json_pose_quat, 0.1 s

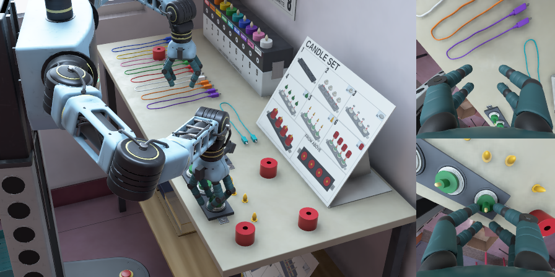R 375 -235 43, 0 0 -100, 71 -70 0, 21, tips 18 -17 131, 19 20 130, -19 14 130, -19 -14 130. L 358 255 111, 0 0 -100, 97 -23 0, 44, tips 19 30 131, 19 -30 131, -19 -30 131, -19 30 131. Base. Camera 207 -1400 1015, 11 82 -56, 99 -14 0
{"right": {"position": [0.375, -0.235, 0.043], "rotation": [0.001, -0.923, -0.384, 0.002], "gripper": 0.021, "thumb": [0.018, -0.017, 0.131], "index": [0.019, 0.020, 0.130], "middle": [-0.019, 0.014, 0.130], "ring": [-0.019, -0.014, 0.130]}, "left": {"position": [0.358, 0.255, 0.111], "rotation": [0.000, -0.783, -0.622, 0.001], "gripper": 0.044, "thumb": [0.019, 0.030, 0.131], "index": [0.019, -0.030, 0.131], "middle": [-0.019, -0.030, 0.131], "ring": [-0.019, 0.030, 0.131]}, "base": [0.000, 0.000, 0.000]}

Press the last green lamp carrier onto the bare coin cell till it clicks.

{"right": {"position": [0.375, -0.234, 0.046], "gripper": 0.024, "thumb": [0.018, -0.019, 0.131], "index": [0.019, 0.019, 0.130], "middle": [-0.019, 0.018, 0.131], "ring": [-0.019, -0.017, 0.131]}, "left": {"gripper": 0.043, "thumb": [0.019, 0.029, 0.131]}}
